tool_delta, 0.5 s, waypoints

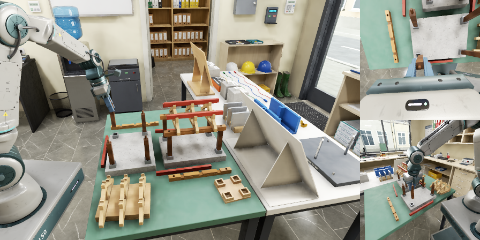R -304 444 901, 24 97 5, 19 0 -98, 17. Base. Camera 637, 0 49 87, 100 0 0

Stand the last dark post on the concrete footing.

R492488522501500500483 B500500500
